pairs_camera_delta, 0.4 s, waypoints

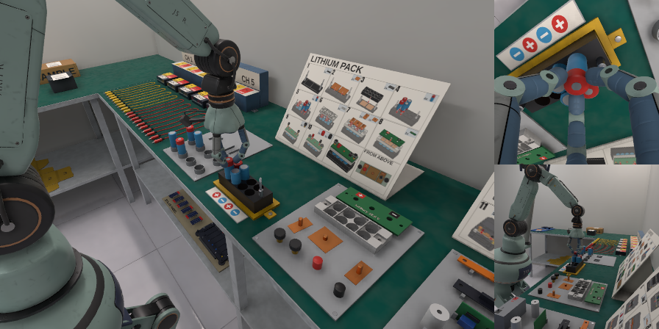R -49 -15 724, 5 83 55, 42 -52 74, 22, tips 0 -19 147, 16 9 146, -16 9 147. Base. Camera 490, -5 -82 -57

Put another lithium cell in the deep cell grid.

position x=+1 y=+8 z=+6 grip=-15 thumb thumb_x=+0 thumb_y=+6 thumb_z=-2 index index_x=-6 index_y=-3 index_z=-3 middle middle_x=+7 middle_y=-4 middle_z=-4 | base forward=+0 left=+0 turn_left=+0.0
